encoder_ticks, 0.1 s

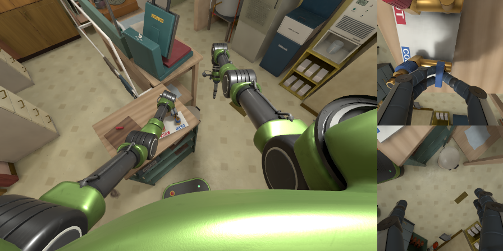R joints 10 57 21 1 -112 2, 691 -328 202, 10 -2 -100, 97 -21 10, 126, tips 0 -75 146, 12 74 147, -12 74 147. L joints -25 35 40 -20 -46 -129, 642 -39 67, -11 -15 -98, 97 22 -14, 7, tips 0 11 143, 12 -13 146, -12 -13 146. Torso joints 831. Base. Camera 99 -16 955, 42 -10 -90, -23 -97 0
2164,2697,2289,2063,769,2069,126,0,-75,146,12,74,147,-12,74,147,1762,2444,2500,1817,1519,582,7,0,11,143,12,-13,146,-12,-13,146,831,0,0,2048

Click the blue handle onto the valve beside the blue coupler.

2164,2692,2299,2063,765,2069,126,0,-75,146,12,74,147,-12,74,147,1761,2443,2504,1816,1517,583,0,0,10,143,12,-13,147,-12,-13,147,831,0,0,2048
